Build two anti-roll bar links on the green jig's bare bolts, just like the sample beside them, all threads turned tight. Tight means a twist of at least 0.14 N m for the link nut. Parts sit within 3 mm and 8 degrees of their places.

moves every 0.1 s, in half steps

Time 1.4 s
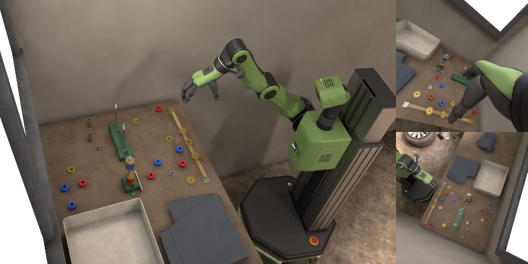C547 R533748522500600500402500478096t515488623i521606624m504606625r487607622e597753555

hold
Rm500498500
Ri498500500m500481499r500489501
Ri496500500m500456485r500458494
Ri495500500m502444462r502436467
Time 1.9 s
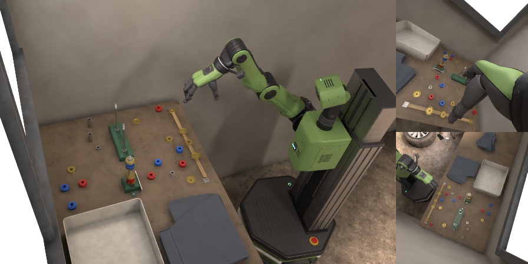C547 R532748522500600500402500478087t515488623i518605624m504575619r487580621e597753555

Ri496500500m502457456r503447447
Rm502480467r502475456
Rr501495477
Rm500498493r500499493
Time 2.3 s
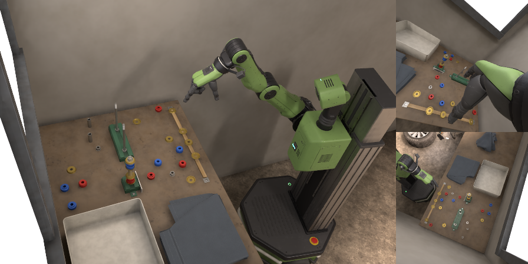C547 R533748522500600500402500478072t515488623i515605624m506543578r490540571e597753555

Rm500500495r500500495
R500498500r500501496
R500492500e500492500
R500484500e499486499
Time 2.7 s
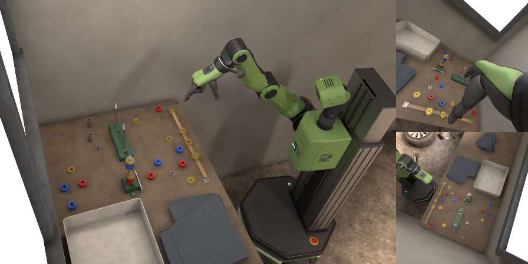C547 R533747522500600500402500478072t515488623i515605624m506544574r490540566e597753555

R500476500e497478500
R500470500e500470500
R500462500e501460501
R500454500e506452500
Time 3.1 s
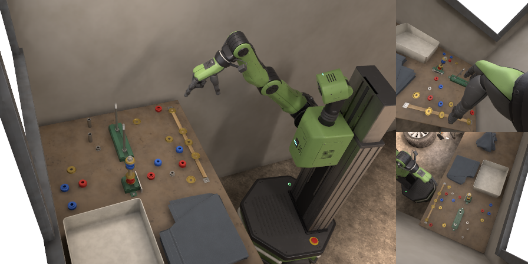C547 R533740522500600500402500478072t515488623i515605624m506544574r490540566e597747555

R499448499e510444501
R499442499e514438503
R500446500e510444501
R499448499e503450500
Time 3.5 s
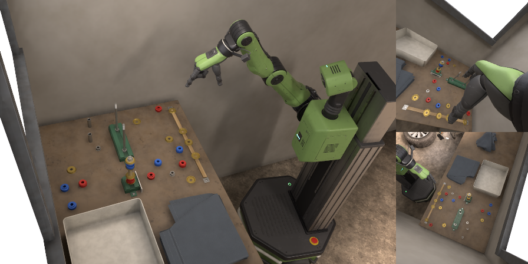C547 R533729523499600500402499479072t515488623i515605624m506544574r490540566e599735555

R499450499e503452500
R499448499e504450501
R499448499e503452500
R499450499e500454500
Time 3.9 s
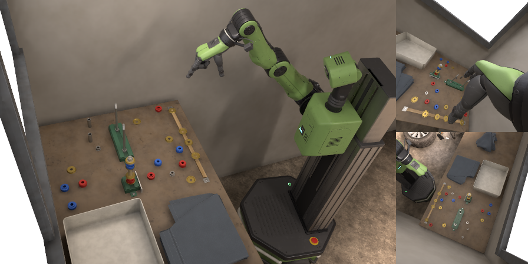C547 R533718522499600500402499479072t515488623i515605624m506544574r490540566e599724555

R499452499e500454500
R499452499e500454500
R499450499e503452500
R499448499e503450500
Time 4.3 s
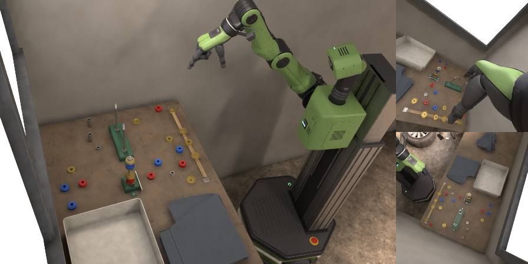C547 R533709522499600500402499479072t515488623i515605624m506544574r490540566e599714555

R499448499e503452500
R499452499e500456500
R499452499e500456500
R499452499e500454500
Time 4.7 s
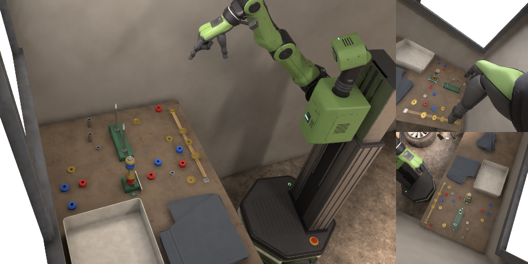C547 R533699522499600500402499479072t515488623i515605624m506544574r490540566e599705555

R499450499e501452501
R500450500e501452501
R499450499e500454500
R499450499e501452501
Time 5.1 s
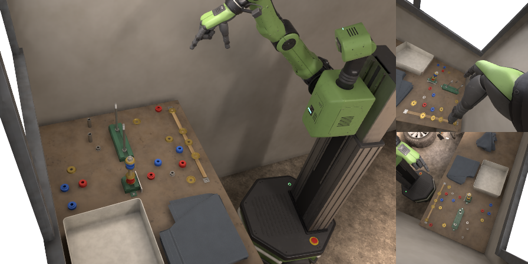C547 R533689522499600500402499479072t515488623i515605624m506544574r490540566e599695555

R497452500e500454500
R500450500e501452501
R500450500e501452501
R499448499e503450500
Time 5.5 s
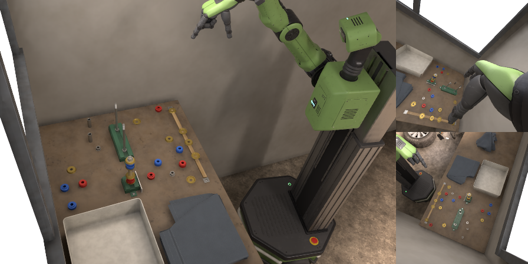C547 R533679522499600500402499479072t515488623i515605624m506544574r490540566e599685555

R499450499e503452500
R499452499e500454500
R499452499e500454500
R499452499e497456500
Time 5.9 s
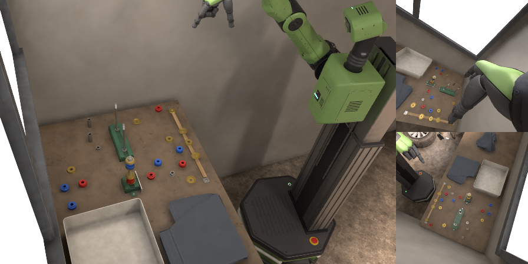C547 R533669522499600500402499479072t515488623i515605624m506544574r490540566e599675555

R499458499e493462499
R500466500e486472497
R499474499e490480499
R499484501e497486500
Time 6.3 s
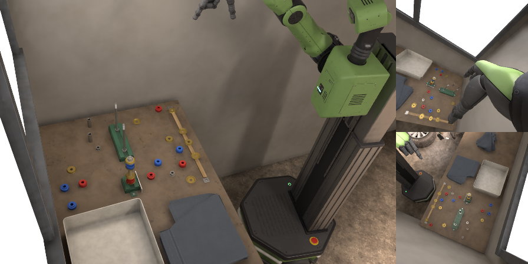C547 R532662522500600500402500478072t515488623i515605624m506544574r490540566e597668555

R500490500e500490500
Re500496500
hold
hold
hold
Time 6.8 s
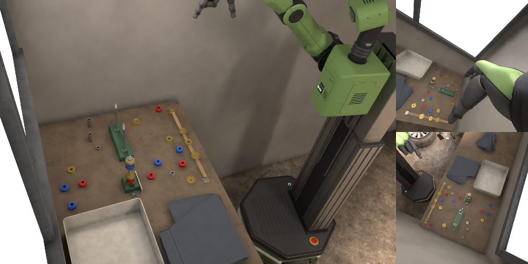C547 R532662522500600500402500478072t515488623i515605624m506544574r490540566e597667555

B500500506
B500500516
B500500529
B500500540
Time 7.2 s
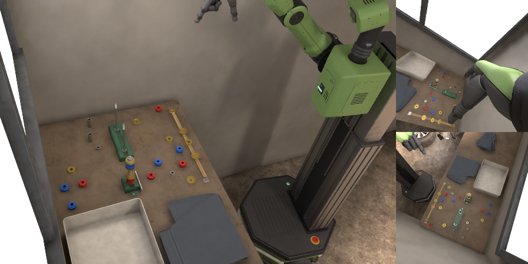C547 R534661514500600500404500473072t515488623i515605624m506544574r490540566e597667552

R501500496 B500500550
B500500560
R503500497 B500500568
B500500574
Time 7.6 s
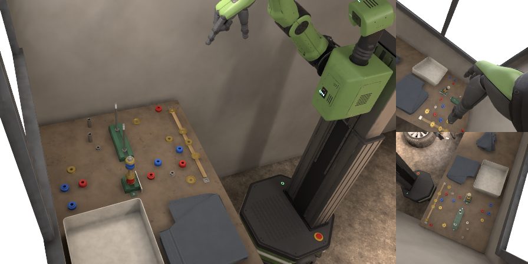C547 R542662489500600500410500456072t515488623i515605624m506544574r490540566e597667538

B500500578
B500500581
B500500583
B500500582
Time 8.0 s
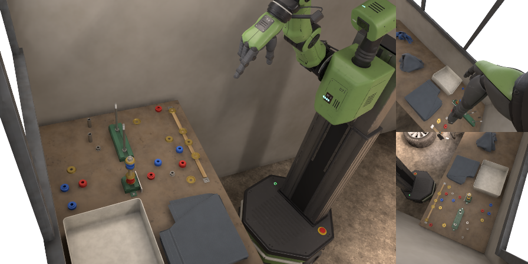C547 R560662458500600500423500437072t515488623i515605624m506544574r490540566e602667519

B500500581
B500500577
B500500571
B500500563
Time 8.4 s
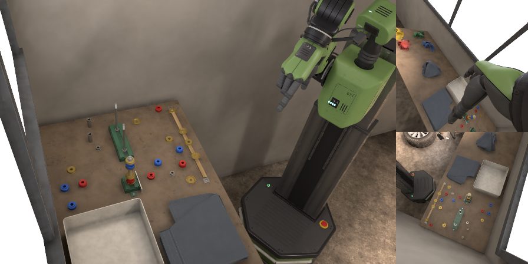C547 R582662435500600500438500421072t515488623i515605624m506544574r490540566e610667502

B500500554
B500500544
B500500534
R497500503 B500500523
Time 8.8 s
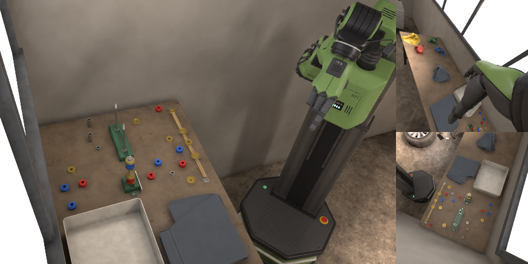C547 R597662424500600500448500415072t515488623i515605624m506544574r490540566e617667493

B500500511
R496500501 B504500502
B513500499
B526500499
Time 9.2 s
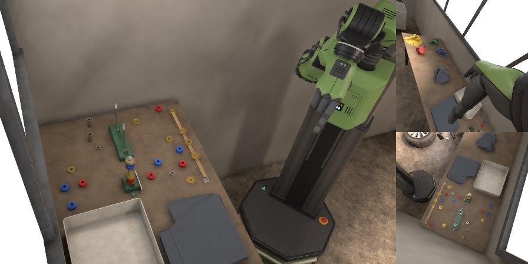C547 R596661422500600500449500414072t515488623i515605624m506544574r490540566e617667491

B537500500
R494506489 B547500500
B555500500
B562500501
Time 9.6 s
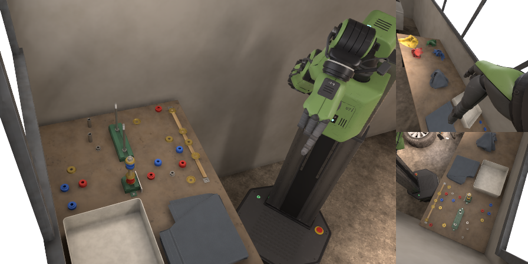C547 R585661403500600500449500414072t515488623i515605624m506544574r490540566e607667475

B567500501
B569500501
B570500500
B569500501
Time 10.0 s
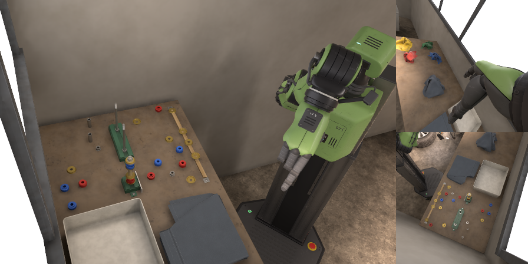C547 R571662378500600500449500414072t515488623i515605624m506544574r490540566e593667451

B565500501
B560500501
B552500500
B544500500
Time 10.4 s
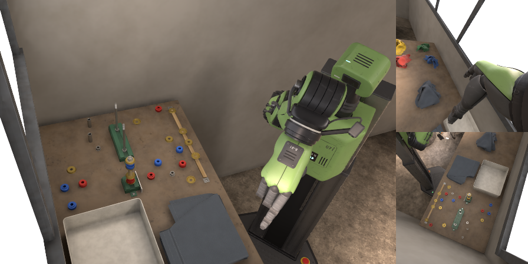C547 R559662357500600500449500414072t515488623i515605624m506544574r490540566e580667429

B533500500
B523500500
hold
B503500496
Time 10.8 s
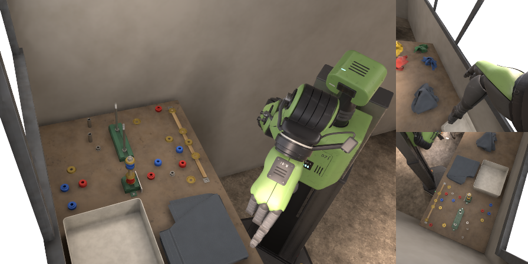C547 R554662350500600500449501414072t515488623i515605624m506544574r490540566e575667420

B499500487
B500500475
B500500463
R494502500 B500500453
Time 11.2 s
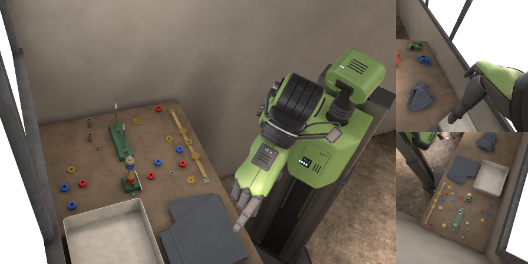C547 R546661357500600500443500418072t515488623i515605624m506544574r490540566e572667424

R496500501 B500500443
R499498504 B500500435
B500500428
B500500424
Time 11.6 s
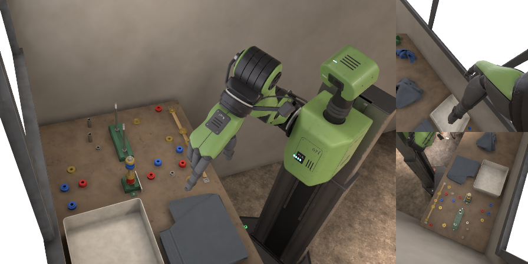C547 R524661377500600500428500431072t515488623i515605624m506544574r490540566e563667437

R499500501 B500500420
B500500418
B500500417
B500500418
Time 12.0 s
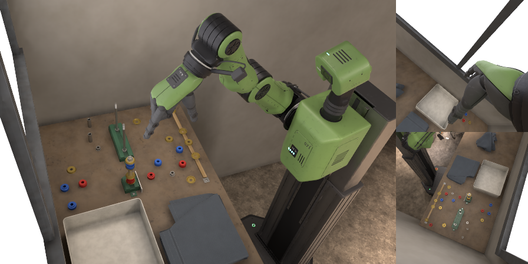C547 R504661407500600500414500449072t515488623i515605624m506544574r490540566e556667455

B500500421
B500500425
B500500432
B500500439
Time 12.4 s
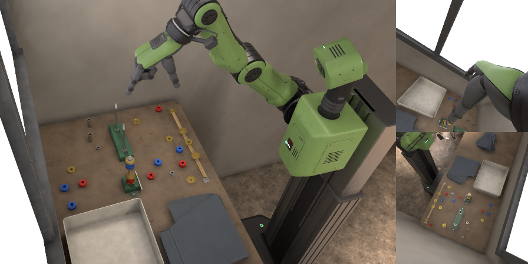C547 R493661436500600500405500468072t515488623i515605624m506544574r490540566e553667473

B500500448
R501500496 B500500457
B500500468
B500500480
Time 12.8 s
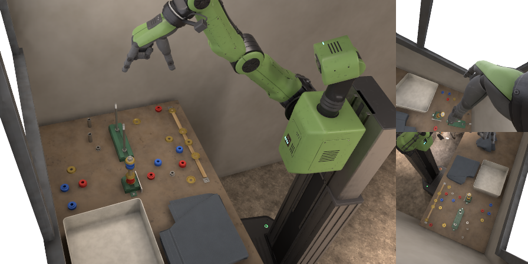C547 R489661453500600500402500480072t515488623i515605624m506544574r490540566e554667484

B500500491
R501500496
hold
hold
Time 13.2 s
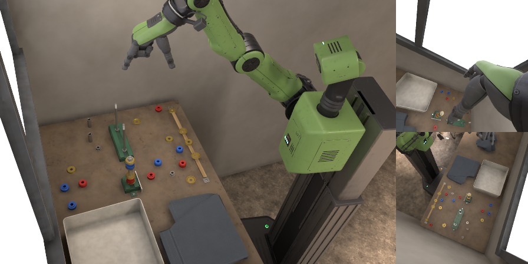C547 R489661454500600500402500480072t515488623i515605624m506544574r490540566e554667485

hold
hold
R484518496499496501500t500507502i500488502
R468540490499490504500t500512501i500483499
R451562487499486507500t500511501i500485497
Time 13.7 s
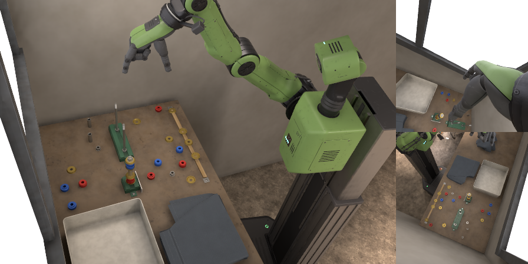C547 R487665453499600499403498477061t515493625i515595625m506544574r490540566e549673484

R445574490499484510500t500510499i500488489
R452580491496486513500t500509495i501489484
R462580496491488514500t500511489i500495492
R475582500490492516500t500512483i500497492
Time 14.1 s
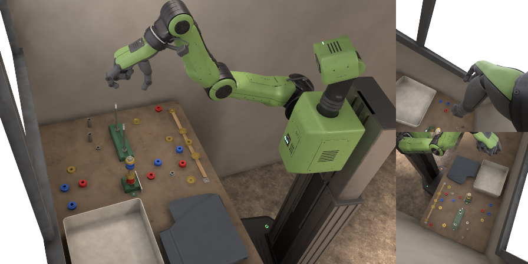C547 R476681450490599495406489468039t516507620i516579611m506544574r490540566e538696482

R483584506487496516500t501510492i500498498
R493590510486498514500t500511502i502488493m500500498r500500497
R503596514484500513500t500500499i500499499m501500500r500500499
R514602520484504510500t499503496i500497499
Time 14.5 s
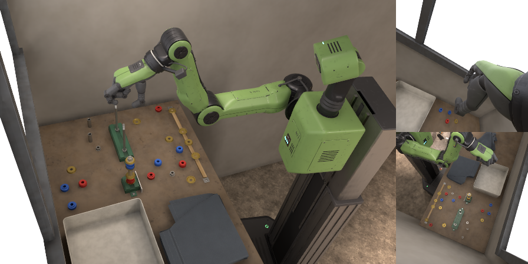C547 R474699452480597485408476468024t516519614i517572606m506544573r490540565e533724481

R521606524484506507500t500497493i499506502m500500501r500500502
R527606527484508504500r500500501
R532606527484510501500
R537606528486510500500
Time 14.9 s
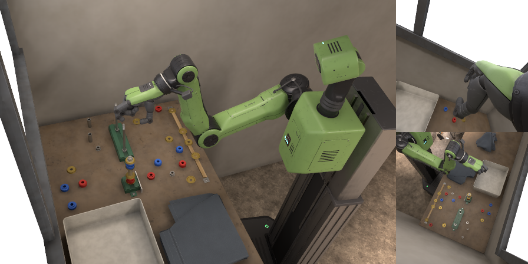C547 R479721457475594475408469476029t516517607i516577608m506544574r490540566e538751482

R540604531487510499500
R540602531487512496500
R542602531489512494500
R542602531490512493500
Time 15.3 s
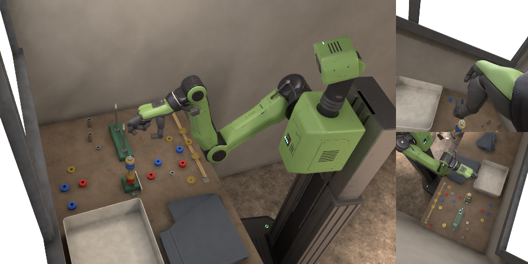C547 R487743463474591468406469487029t516516607i516578608m506544574r490540566e549774486

R545600531492512491500
R547600533493512493500
R547600533494512491500
R548600531496512490500
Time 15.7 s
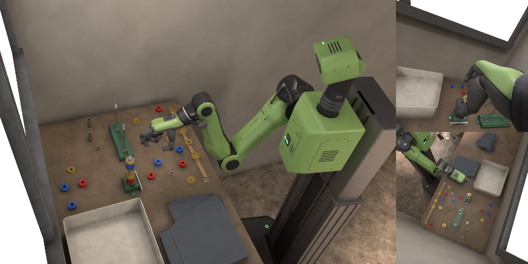C547 R496764470476591466404473497029t516516607i516578608m506544574r490540566e566791492

R548598531496512490500
R549598533497512489500
R551596531499512487500
R552596530499510487500
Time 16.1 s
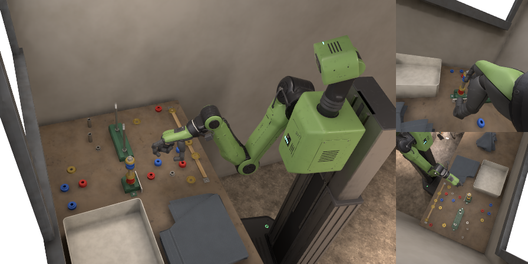C547 R507784476480592465402481506030t516516607i516578608m506544574r490540566e585802499

R552596530500510486500
R554594531501510487500
R554594531501510487500
R555594530501508487500
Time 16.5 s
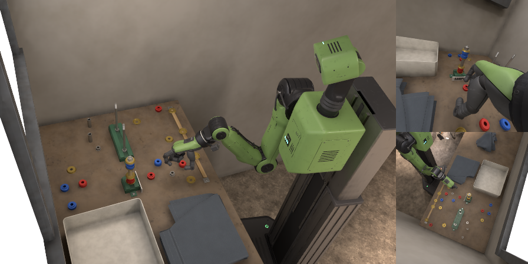C547 R518804483486593467401490513030t516516607i516578608m506544574r490540566e606807507

R555592530503508486500
R551584528503506489500
R544574524501506490500
R532554518501504493500
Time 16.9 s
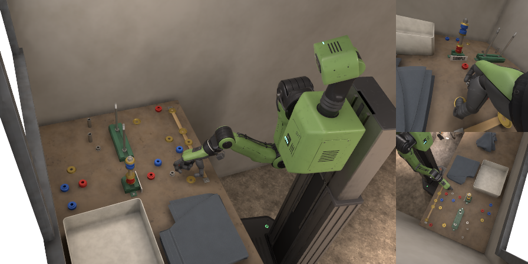C547 R529821489492595469402498518030t516516607i516578608m506544574r490540566e622807514

R521534513501502496500
R508516506
R504506501
R500500500
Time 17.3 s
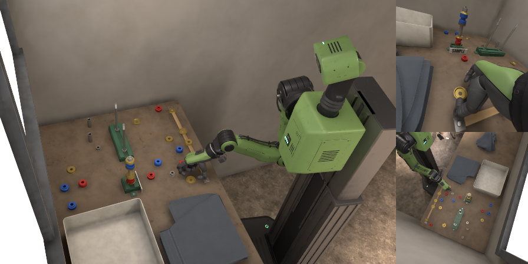C547 R532826490494595470402500519030t516516607i516578608m506544574r490540566e626807516

hold
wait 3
R500512500
R500524500
R501526499
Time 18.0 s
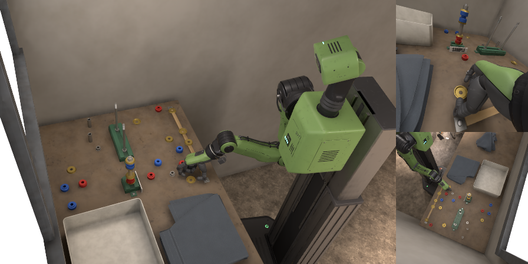C547 R532828490494595470402500519030t516516607i516578608m506544574r490540566e627807517

R501520499
R500512500
hold
hold
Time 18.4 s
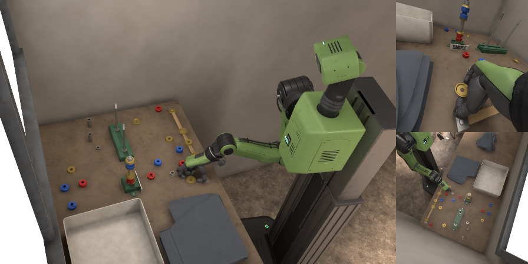C547 R532831490494595470402499519030t516516607i516578608m506544574r490540566e628806517

Rt501507500i501493500
Rt500507499i501490500
Ri500495499
R500500500i501495500
